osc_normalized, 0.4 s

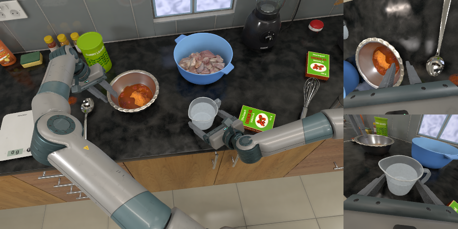R 564 306 32, 63 61 -48, 70 -71 1, 107. L 577 700 68, 14 -28 -95, -43 84 -31, 37. Camera 75 275 858, 50 16 -85, 21 -98 -7

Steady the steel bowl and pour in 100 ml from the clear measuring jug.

[0.002, -0.002, -0.003, 0.000, 0.000, 0.000, -0.57, 0.001, 0.001, -0.002, 0.008, -0.001, -0.009, 0.52]
